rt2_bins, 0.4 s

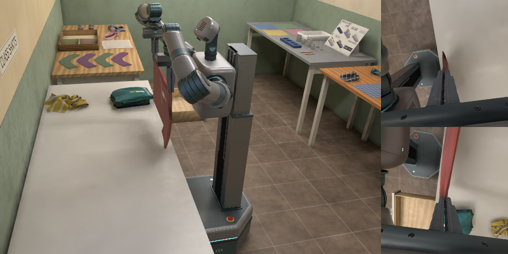R 315 -191 1171, -1 0 -100, 100 0 -1, 4. L 310 247 1168, 0 0 -100, 100 0 0, 3. Base. Camera 599 1710 1805, -23 -84 -49, -97 24 4

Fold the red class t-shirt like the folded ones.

0 130 129 112 128 127 128 254 132 128 114 127 126 130 255 128 128 128
